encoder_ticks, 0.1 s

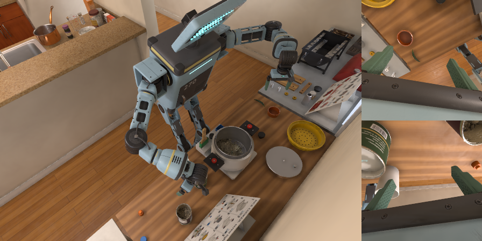R joints 97 56 -99 85 88 -94 14, 438 -422 143, -35 -15 -93, 29 -96 5, 110. L joints 110 62 -86 111 94 -95 5, 440 319 311, 0 0 -100, -71 -71 0, 107. Torso joints 475. Base. Camera 782 -664 1209, -49 37 -79, 67 74 -7
3148,2686,923,3015,3050,977,2203,110,3305,2755,1064,3315,3115,965,2101,107,475,0,0,2048

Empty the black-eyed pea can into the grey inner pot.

3162,2608,879,2980,2946,921,2072,110,3305,2755,1065,3315,3115,965,2100,107,475,0,0,2048
